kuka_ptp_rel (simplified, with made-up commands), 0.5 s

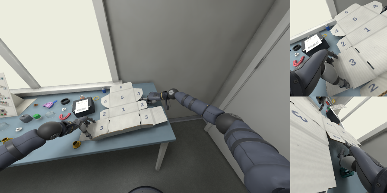R joints 62 32 -70 65 109 -38 -68, 677 -98 10, 32 23 -92, 28 90 32, 0, tips 30 83 87, 25 141 100, 5 41 64, -10 37 59, -21 38 55. L joints 27 72 -45 118 49 -46 58, 489 282 15, 3 -31 -95, -100 -6 -1, 65, tips 18 9 124, 16 -97 125, 6 -44 64, -10 -42 58, -22 -41 52. Torso joints 631. Base. Camera 130 -11 552, 76 -8 -65, -10 -99 0

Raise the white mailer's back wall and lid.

R: PTP_REL {A1 2.94, A2 -11.67, A3 6.67, A4 -23.67, A5 12.13, A6 -25.23, A7 -15.62}
R: SET_index({index_x 3.7, index_y 6.3, index_z -9.3})
L: PTP_REL {A1 -0.02, A2 0.01, A3 0.02, A4 0.05, A5 -0.05, A6 -0.02, A7 0.05}
L: GRIP(50.1)
L: SET_thumb({thumb_x -0.1, thumb_y 2.1, thumb_z -0.6})
L: SET_index({index_x 0.8, index_y -2.0, index_z -0.4})
L: SET_middle({middle_x 0.0, middle_y 1.0, middle_z 3.6})
L: SET_ring({ring_x 0.2, ring_y 0.6, ring_z 3.4})
L: SET_little({little_x -0.5, little_y 1.4, little_z 2.1})
